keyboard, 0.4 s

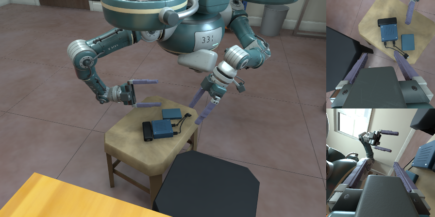R -23 511 724, 95 -20 -24, 13 95 -29, 80. L 115 520 621, -46 88 -6, -14 0 99, 80. Camera 940, 0 63 78, 100 0 0

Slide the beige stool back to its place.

R> d6 f16 w45 i11 e21 l1
